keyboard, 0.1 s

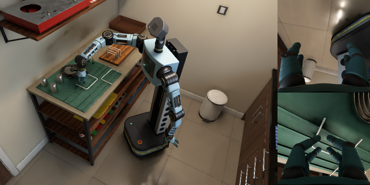R -350 1217 1268, -2 100 4, 0 -4 100, 14, tips 19 -15 131, 19 15 131, -19 15 132, -19 -15 131. L 459 1678 1004, 27 95 17, -92 19 35, 112, tips 19 66 131, 19 -66 131, -19 -66 131, -19 66 131. Base. Camera 2128, 7 72 69, 100 -10 0

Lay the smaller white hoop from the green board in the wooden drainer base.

R> d4 r2 w2 q4
